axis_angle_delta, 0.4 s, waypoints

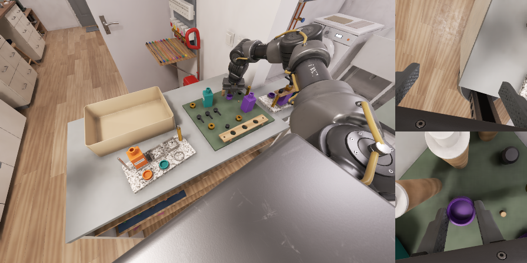R 582 -596 43, 17 -12 -98, -59 -81 0, 37. L 523 356 268, 0 0 -100, 0 -100 0, 110. Base. Head -34 53. Camera 113 -42 604, 50 -34 -80, -56 -83 0

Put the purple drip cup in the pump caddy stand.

right position: -3.1 8.0 2.4; rotation: -0.08 -0.01 1.00 1.5; gripper: 3.1
left position: -0.1 0.0 0.0
base: 0.0 0.0 0.0
